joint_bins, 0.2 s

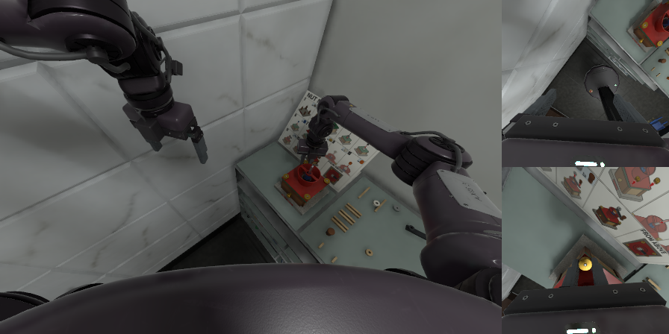R joints 71 33 -80 56 -79 -13 120, 584 -269 121, 0 0 -100, -18 -98 0, 23. L joints 150 35 -124 121 -71 43 148, 394 149 440, 0 0 -100, -34 -94 0, 110. Torso joints 884. Base. Camera 130 -3 744, 57 -2 -82, -4 -100 0

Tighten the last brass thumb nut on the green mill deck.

127 128 130 128 127 127 191 77 128 128 128 128 128 128 128 255 128 128 128 128
